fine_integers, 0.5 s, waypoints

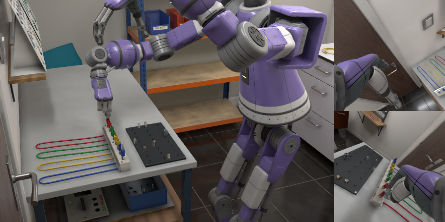R 518 -182 87, 3 0 -100, 5 100 0, 0, tips 15 36 124, 17 56 125, 6 45 63, -10 43 55. L 536 209 497, 0 0 -100, -100 0 0, 96, tips 15 12 123, 21 -106 124, 4 -106 125, -13 -107 122. Base. Camera 765 1157 773, -31 -84 -45, -94 35 -1
51788,-18159,8675,768,31066,-27,0,1509,3599,12380,1719,5627,12534,649,4502,6300,-1008,4336,5530,53581,20924,49686,22203,-22210,57,9600,1506,1202,12308,2107,-10566,12423,400,-10620,12530,-1252,-10691,12154,0,0,0

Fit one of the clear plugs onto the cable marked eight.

51736,-18192,7805,619,30911,30,0,1709,5199,11880,1894,4169,11959,645,4506,6295,-1007,4344,5532,53604,20921,49662,22201,-22209,52,9600,1506,1202,12307,2107,-10566,12423,400,-10620,12530,-1252,-10691,12154,-8,-5,1
